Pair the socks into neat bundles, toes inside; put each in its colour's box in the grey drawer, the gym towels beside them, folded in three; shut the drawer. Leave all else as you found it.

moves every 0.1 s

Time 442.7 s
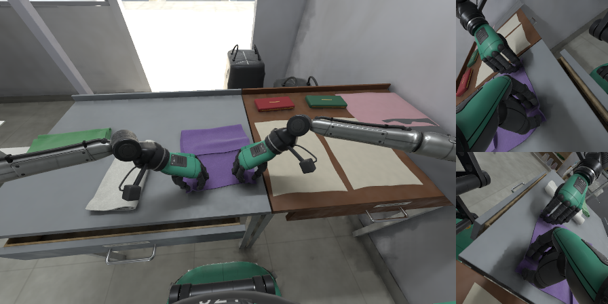C551 R517612316497600500401497484021t515527625i521564625m504563625r488560622l473563609e609545279 L474613307503600501401503484017t514470625i521438626m504437626r487438622l472435609e383546259 E495542

R497502499t500506500i500496500m500495500r500494500l500496500 L503502500t501494500i500506500m500506500r500506500l500506500
R497502499t500506500i500496500m500495500r500494499l500496500 L503503501t501493499i500507499m500506499r500506500l500506500
R497503499t500507500i500496500m500495500r500494499l500496500 L503502501t501493499i500507499m500506499r500506500l500506500
R497503499t500507500i500496500m500495500r500494500l500496500 L503502500t500493499i500507499m500506499r500506500l500506500
Rt501507499i500495500m500494500r500495500l500496500 L503502500m500505500r500506500l500506500
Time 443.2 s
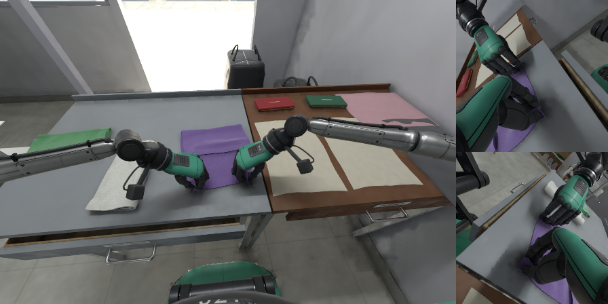C551 R515612316497600500401497484008t514534625i521558625m504557626r487551622l472557609e608545280 L476613307503600501401503483003t515464625i521446626m504445625r487447622l472445610e383546260 E495542

R499502500t501508499i500495500m500494499r500496500l500496500 Lt500498499i500506499m500505500r500506500l501506500
Rt501508499i500495500m500494499l500496500 Li500506499m500505500
R500503500t501503499i500494499m500493499l500495500 L500503500i500506498m500506499
Ri500493499m500496499l500496500 Lt501490497i499504498m500502498
Rm501499499l500497500 Lt502478493i498509496m501505497
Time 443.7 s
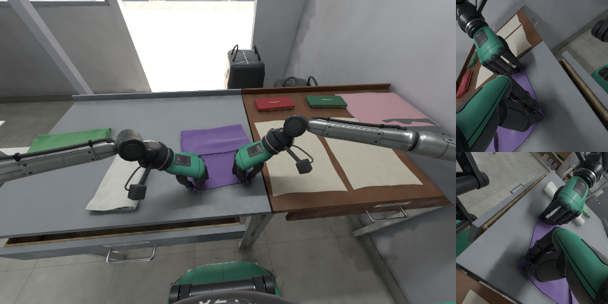C551 R515612316497600500401497484003t514535625i521553626m503552627r487547622l472550609e608546280 L476613308503600501401503484001t514466625i522451625m504450626r487453622l473451610e384546260 E495542

R501503500t501505499i500496499m501497499 Lt504468487i498513494m501507496
Rt502516495i499494497m501494497 L499502500t504466486i498515493m501508496
Rt503526490i499489495m501491496 Li499515493
Rt504534485i498486493m501490495
Ri499486493
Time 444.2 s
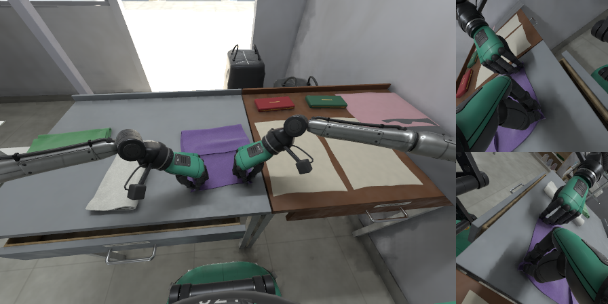C551 R515612316497600500401497484000t515535625i520549625m505551626r487547622l472549609e608545280 L476613307503600501401503484000t514463625i521451625m504449626r487453622l473451610e384546260 E495542

Rm500490495
hold
hold
hold
R501498501499501500500 L500498500499498500500
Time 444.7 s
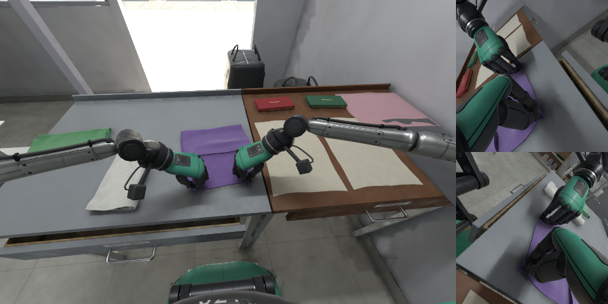C551 R515612316497600500401497484000t512536625i517549625m504551626r487547622l472549609e608545280 L476613307503600501401503483000t514463625i520451625m504449626r487453622l473451610e384546260 E495542

R500493502499503499500 L500493502499497500500
R499487505499506499500 L499486504499495500500
R498481507498508500500 L499481506498492500500
R498477511498509500500 L499478510497490500500m500509495
R497476515497510499500 L498476514497489500500
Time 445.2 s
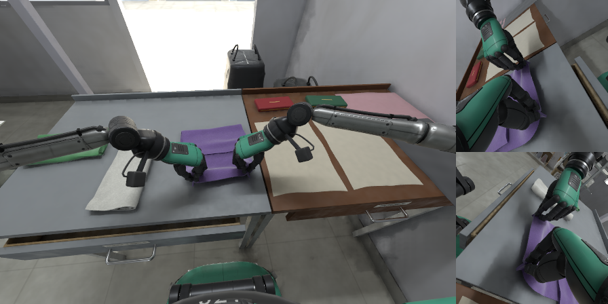C551 R514603319497600497400497497000t512536625i517549625m504551626r487547622l472549609e609543280 L476604311503600498405502470000t514463625i520451625m504449626r487453622l473451610e383544260 E495542

R495479520497510499500 L498478519497489500500
R494482522498510499500 L497482522498490500500
R494484524498510499500 L497485524498490500500
R494487526498509499500e489492512 L497487524498490501500
R494489527498508499500 L497488526498491501500e508493512
